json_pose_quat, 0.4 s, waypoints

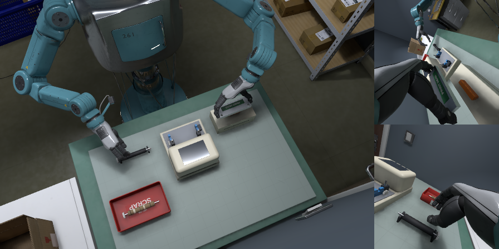R 502 -203 108, 32 31 -90, 94 0 34, 27, tips 15 26 125, 21 68 125, 4 68 125. L 518 223 167, 37 0 -93, 0 100 0, 96, tips 16 21 118, 21 -115 119, 4 -114 120. Base. Camera 903 -104 1187, -35 13 -93, 37 93 -1
{"right": {"position": [0.502, -0.203, 0.108], "rotation": [0.012, 0.670, 0.706, 0.228], "gripper": 0.027, "thumb": [0.015, 0.026, 0.125], "index": [0.021, 0.068, 0.125], "middle": [0.004, 0.068, 0.125]}, "left": {"position": [0.518, 0.223, 0.167], "rotation": [0.190, -0.002, 0.982, -0.001], "gripper": 0.096, "thumb": [0.016, 0.021, 0.118], "index": [0.021, -0.115, 0.119], "middle": [0.004, -0.114, 0.120]}, "base": [0.000, 0.000, 0.000]}

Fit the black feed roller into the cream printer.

{"right": {"position": [0.502, -0.185, 0.043], "rotation": [0.013, 0.666, 0.709, 0.232], "thumb": [0.015, 0.025, 0.125]}, "left": {"thumb": [0.015, 0.005, 0.123], "index": [0.021, -0.103, 0.124], "middle": [0.004, -0.107, 0.122]}}
